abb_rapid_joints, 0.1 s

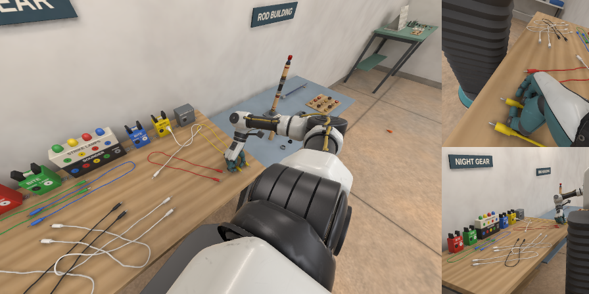R joints -18 73 95 113 -84 -74, 224 -432 3, -38 9 -92, 21 98 0, 11, tips 17 29 107, 17 66 108, 6 43 74, -10 40 66, -22 39 60. Torso joints 378. Base. Head -51 49. Camera 48 -68 627, 40 -51 -76, -78 -62 1
MoveAbsJ [-17.8,72.9,94.7,113.5,-84.3,-74.3], vmax, fine, tool0;
g_MoveTo 11.0;
Set_thumb [16.9,28.6,106.8];
Set_index [17.4,65.9,107.6];
Set_middle [6.4,43.4,74.1];
Set_ring [-9.9,40.2,65.8];
Set_little [-21.6,39.0,59.7];
Set_torso [378.3];
Set_base [0.0,0.0,0.0];
Set_head [-51.4,48.6];

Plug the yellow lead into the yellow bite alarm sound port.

MoveAbsJ [-17.4,71.2,94.2,111.7,-84.9,-74.4], vmax, fine, tool0;
g_MoveTo 11.1;
Set_thumb [16.9,28.1,106.5];
Set_index [17.0,65.8,107.7];
Set_middle [6.3,43.6,74.0];
Set_ring [-9.9,40.1,65.8];
Set_little [-21.2,39.1,59.0];
Set_base [0.0,0.1,0.0];
